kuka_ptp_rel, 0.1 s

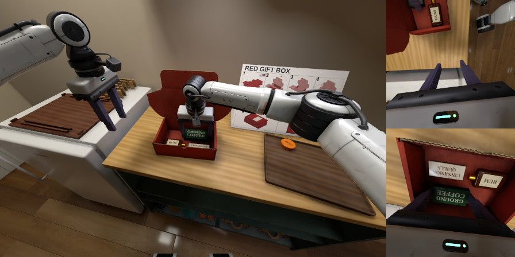R joints 87 7 -92 68 -101 83 -111, 567 -14 21, 17 -3 -98, 12 99 0, 108. L joints 96 46 -79 87 94 -106 125, 504 270 162, 0 0 -100, -99 12 0, 60. Torso joints 283. Base. Head 0 43. Camera 152 0 457, 73 0 -69, 0 -100 0

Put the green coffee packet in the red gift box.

R: GRIP(122.8)
